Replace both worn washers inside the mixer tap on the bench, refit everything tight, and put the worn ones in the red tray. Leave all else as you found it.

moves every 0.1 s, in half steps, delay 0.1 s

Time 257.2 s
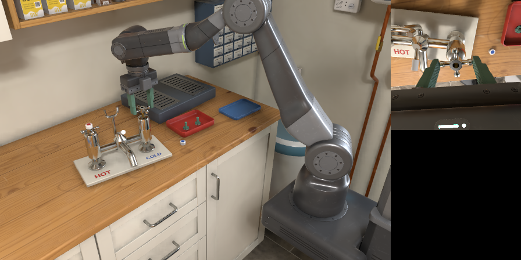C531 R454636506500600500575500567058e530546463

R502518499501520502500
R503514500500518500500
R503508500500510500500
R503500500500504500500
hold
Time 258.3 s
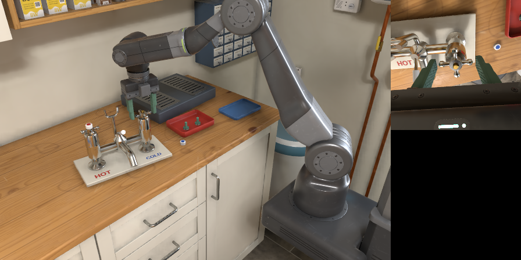C531 R454641505500600500584500554077e529547464

hold
R503486500
R503466500
R516452505500500500462
R540452512
R568466523
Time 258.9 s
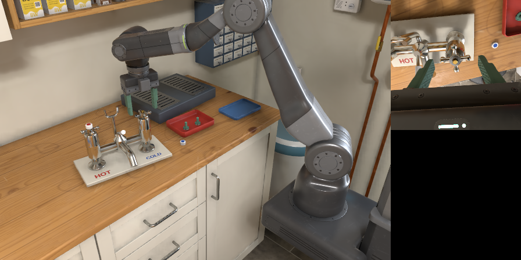C531 R455635506500600500584499554077e532545463

R594486534
R601514536
R592546535500500500500
R574576527
R553596517
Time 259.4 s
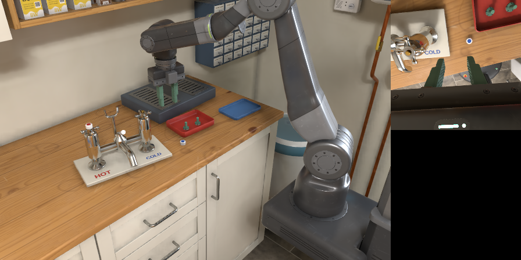C531 R477635514500600500584500554039e545538464

R533604510
R520606507
R512592503
R506568501
R504538499
